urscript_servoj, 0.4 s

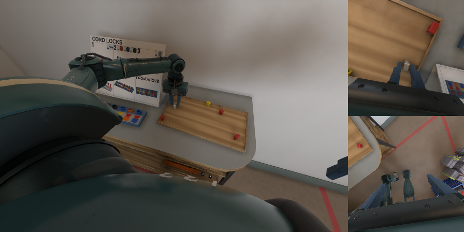R joints 98 50 -76 125 -74 103 -103, 343 -176 1032, 0 0 -100, 0 -100 0, 110. L joints 65 59 -75 85 78 -83 48, 489 372 811, 0 0 -100, -39 92 0, 24. Torso joints 355. Base. Head 40 48. Camera 90 50 1282, 52 43 -74, 64 -77 0
servoj([1.7153, 0.8801, -1.3301, 2.1812, -1.2874, 1.8017, -1.7961]) # right
rq_move(0) # right
servoj([1.1419, 1.0228, -1.3111, 1.4862, 1.3662, -1.4453, 0.8464]) # left
rq_move(200) # left
set_torso([0.355])
set_base([0.000, 0.000, 0.0000])
set_head([0.6904, 0.8374])

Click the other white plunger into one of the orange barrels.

servoj([1.1381, 1.0226, -1.3119, 1.4845, 1.3645, -1.4405, 0.8450]) # left
rq_move(255) # left
